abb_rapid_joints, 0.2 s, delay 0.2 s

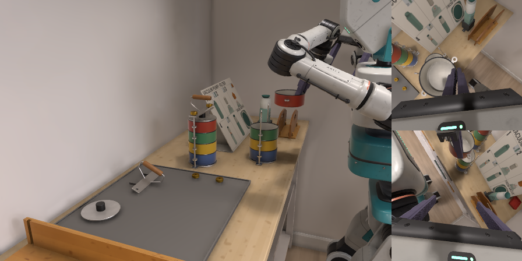R joints 127 76 -46 132 -35 115 26, 198 -265 1198, 34 20 -92, 78 -61 15, 128. L joints 113 5 -70 108 -84 93 69, 329 -98 1130, 32 -26 -91, -63 -78 0, 6. Torso joints 344. Base. Camera 179 1194 1376, 40 -87 -30, -91 -41 -2
T_ROB_R: MoveAbsJ [126.8,76.0,-46.0,131.9,-35.1,115.3,26.1], vmax, fine, tool0;
T_ROB_R: g_MoveTo 128.0;
T_ROB_L: MoveAbsJ [113.2,4.8,-70.5,108.2,-83.6,93.0,68.5], vmax, fine, tool0;
T_ROB_L: g_MoveTo 5.9;
Set_torso [343.6];
Set_base [0.0,0.0,0.0];

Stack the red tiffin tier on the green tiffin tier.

T_ROB_R: MoveAbsJ [126.8,76.1,-46.0,131.9,-35.1,115.3,26.0], vmax, fine, tool0;
T_ROB_L: MoveAbsJ [111.4,6.1,-72.2,104.2,-85.7,92.3,62.6], vmax, fine, tool0;
T_ROB_L: g_MoveTo 0.3;
